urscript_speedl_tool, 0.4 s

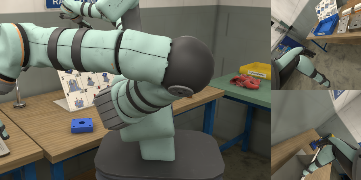R -269 254 1583, 5 100 0, 66 -3 75, 81, tips 13 -9 104, 18 87 105, 3 88 105. L -299 269 483, 0 100 0, 97 0 26, 81, tips 13 10 103, 18 -89 104, 3 -90 105. Base. Camera 576, 0 33 94, 100 -1 0

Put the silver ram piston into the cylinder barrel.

speedl(in_tool([0.000, 0.004, 0.001, 0.00, 0.00, 0.00]), a=5) # right
rq_move(0) # right
set_thumb([0.000, 0.000, 0.000]) # right
set_index([0.000, 0.000, 0.000]) # right
set_middle([0.000, 0.000, 0.000]) # right
speedl(in_tool([0.002, 0.003, -0.002, 0.00, 0.00, 0.00]), a=5) # left
rq_move(0) # left
set_thumb([0.000, 0.000, 0.000]) # left
set_index([0.000, 0.000, 0.000]) # left
set_middle([0.000, 0.000, 0.000]) # left
set_base([0.037, 0.051, 0.069])
